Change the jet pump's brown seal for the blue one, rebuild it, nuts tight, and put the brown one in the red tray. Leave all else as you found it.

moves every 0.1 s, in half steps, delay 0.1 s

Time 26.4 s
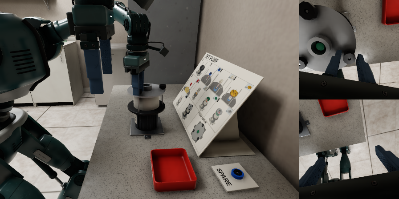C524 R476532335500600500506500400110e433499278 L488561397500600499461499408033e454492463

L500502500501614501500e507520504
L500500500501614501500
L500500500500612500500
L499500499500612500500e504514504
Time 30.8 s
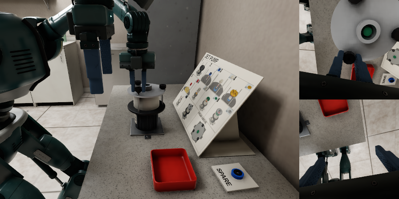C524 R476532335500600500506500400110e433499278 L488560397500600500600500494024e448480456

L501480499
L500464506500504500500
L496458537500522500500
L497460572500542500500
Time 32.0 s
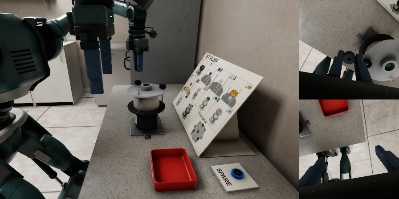C524 R476532335500600500506500400110e433499278 L486555445500600500532500405024e435488500

L495582571500580500500e484554550
L497596554500580500500e492552536
L498606538501582499500
L500608527501582499500
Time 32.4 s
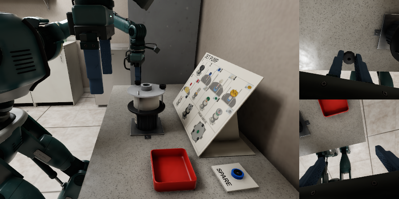C524 R476532335500600500506500400110e433499278 L485572457500600499481499402024e433496507

L500610518501582499500
L501606511500576500500e518548498
L499590504500552500500e517536493
L499570501501526499500e512536495
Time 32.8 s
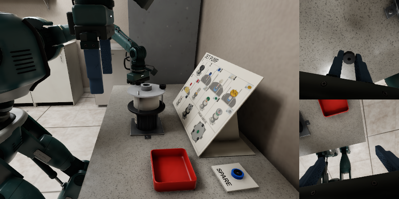C524 R476532335500600500506500400110e433499278 L485595460499600499431499427024e435508509

L500546500e508538500
L500526500500502500500e503530503
L500512500e501512501
hold
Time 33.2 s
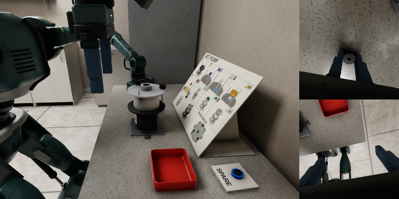C524 R476532335500600500506500400110e433498278 L485603460500600500426500433025e437515508

hold
hold
L499504501
L499502501500500500512
hold
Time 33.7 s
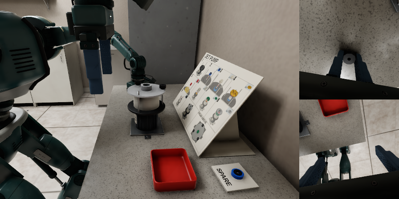C524 R476532335500600500506500400110e433498278 L485603460500600500426500433026e437515509

hold
hold
L501492499
L501460499
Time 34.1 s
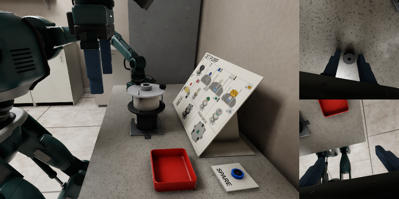C524 R476532335500600500506500400110e433498278 L485603461500600500426500433036e437515509

L501426499500510500500
L500412497500548500500
L498414493499588501500e485466505
L499418489500610500500e490466499
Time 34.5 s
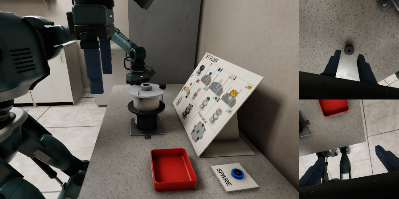C524 R476532335500600500506500400110e433499278 L485588460500600500412500452036e434509511

L502418483500614500500e496472496
L500418476500614500500e502476491
L501422469500612500500e508476485
L502428459500612500500e514476478
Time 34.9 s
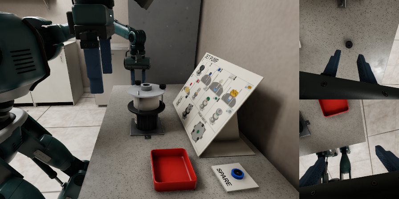C524 R476532335500600500506500400110e433499278 L485573457500600499403500523036e433504510

L504434450500614500500e521478471
L504446439500614500500e528480463
L503458430500614500500e533486457
L503472422500612500500e538494451
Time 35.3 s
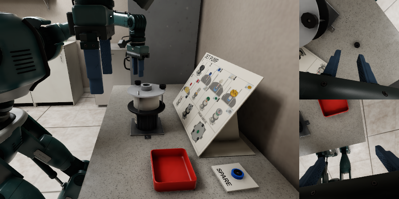C524 R476532335499600500506500400110e433499278 L486559446500600500451500587036e437499504

L503486419500612500500e541502448
L504494420500608500500e540504447
L503500428499596499500e534506450
L502502456499560499500
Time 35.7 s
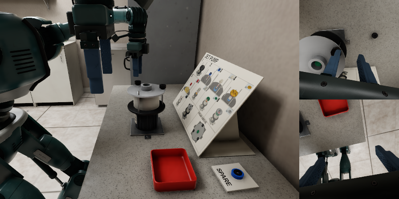C524 R476532335500600500506500400110e433499278 L486555430499600500531500595036e446499493

hold
hold
hold
L501504499500512500500
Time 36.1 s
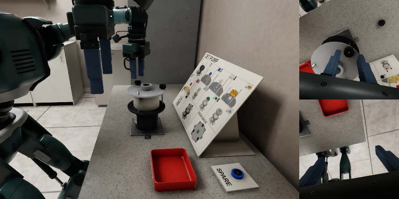C524 R476532335499600500506500400110e433499278 L486555424500600500555500584036e448500489

L501510499500522500500
L500522500500518500500
L500532500
L501528501500502500500
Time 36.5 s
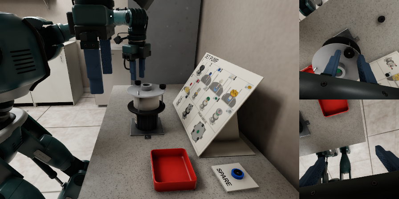C524 R476532335500600500506500400110e433499278 L486558424500600500564501577036e449502489

L500518500
hold
hold
L501500501
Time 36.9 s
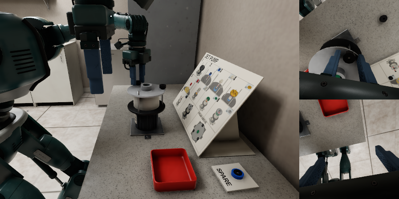C524 R476532335500600500506500400110e433499278 L486561424500600500564501577036e449504489

L501500501500500500463
hold
hold
hold
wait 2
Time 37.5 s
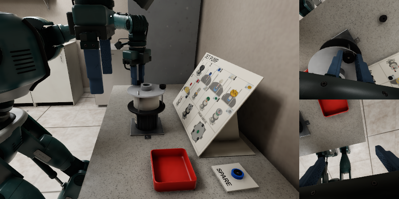C524 R476532335500600500506500400110e433499278 L486561424500600499564501577025e449504489

hold
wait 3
L500500500501454499500e497486497
L500500500501406499500
L500500500500388500500
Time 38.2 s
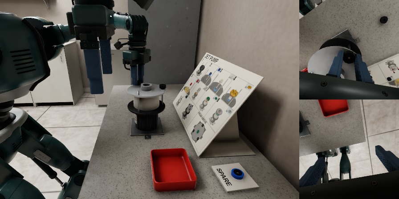C524 R476532335500600500506500400110e433499278 L486561424500600500554501584025e449503489

L500500500500386500500e496480496
L500500500500386500500
L500500500500386500500
L501500501500386500500e497484495
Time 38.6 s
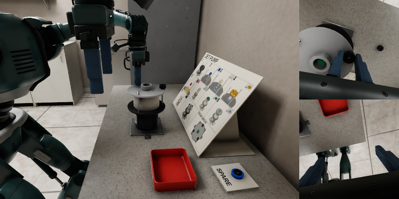C524 R476532335500600500506500400110e433499278 L486561424500600500474500597025e448499489

L501500501500386500500
L501500501500386500500e495480493
L501500501500386500500
L501500501500386500500e495480493
